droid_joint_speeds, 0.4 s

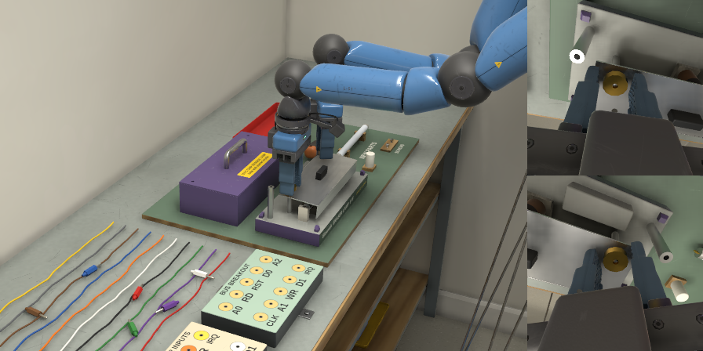R joints -2 10 94 0 -104 0, 497 -202 109, 0 0 -100, 4 -100 0, 33. L joints -26 39 49 0 -88 0, 591 -36 110, -1 0 -100, -44 -90 0, 33. Torso joints 819. Base. Camera 788 1435 873, -9 -89 -45, -100 8 2

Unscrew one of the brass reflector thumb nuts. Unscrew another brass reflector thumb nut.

[-0.01, 0.00, -0.01, -0.02, 0.00, 2.17, 0.65, 0.00, 0.01, -0.01, -0.01, 0.01, -2.19, 0.65, 0.000, 0.000, 0.000, 0.000]
